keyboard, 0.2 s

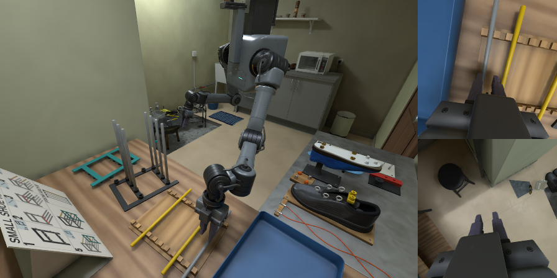R -159 599 1203, -28 96 -10, -51 -6 86, 24. L 15 584 386, -10 98 -15, -83 0 56, 23. Base. Camera 644, 2 51 86, 100 -3 0

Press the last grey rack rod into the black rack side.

L> d7 f1 s2 i1
